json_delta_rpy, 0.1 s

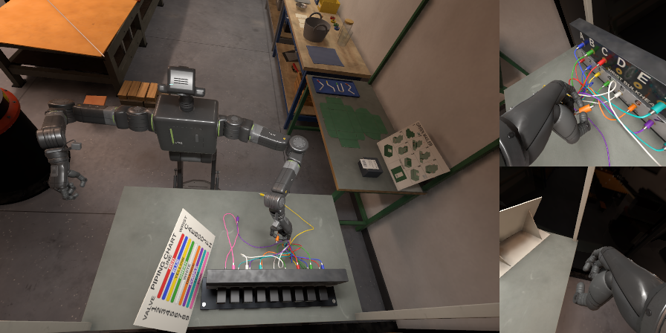R 374 -370 1164, 7 35 -93, 98 -17 1, 15, tips 17 26 106, 17 68 108, 7 43 74, -10 40 66, -22 39 60. L 499 450 1018, 29 -25 -92, -24 -95 18, 2, tips 18 -34 105, 19 -58 107, 7 -45 62, -10 -43 56, -22 -42 50. Base. Camera 819 154 2057, -56 14 -81, 3 99 15

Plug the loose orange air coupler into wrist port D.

{"left": {"position": {"x": 12.2, "y": 7.6, "z": 2.0}, "rotation": {"roll": -0.5, "pitch": 0.5, "yaw": 4.1}, "grip": 0.00}}
